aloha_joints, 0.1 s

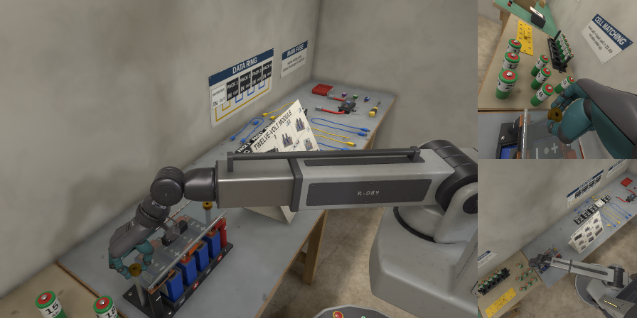R joints -37 90 135 13 -57 -22, 587 471 151, -1 -1 -100, 57 82 -2, 21, tips 15 29 121, 24 65 122, 6 65 123, -8 28 66, -17 31 58. Torso joints 698. Base. Camera 128 723 762, 46 -69 -55, -83 -55 0
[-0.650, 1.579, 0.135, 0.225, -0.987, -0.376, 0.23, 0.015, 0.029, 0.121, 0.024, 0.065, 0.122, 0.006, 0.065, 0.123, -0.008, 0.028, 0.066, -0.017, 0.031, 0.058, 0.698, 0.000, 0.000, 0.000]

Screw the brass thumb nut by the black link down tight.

[-0.736, 1.579, 0.126, -0.183, -0.968, 0.311, 0.07, 0.018, 0.047, 0.115, 0.022, 0.056, 0.120, 0.005, 0.054, 0.118, -0.008, 0.028, 0.064, -0.016, 0.031, 0.058, 0.698, 0.000, 0.000, 0.000]
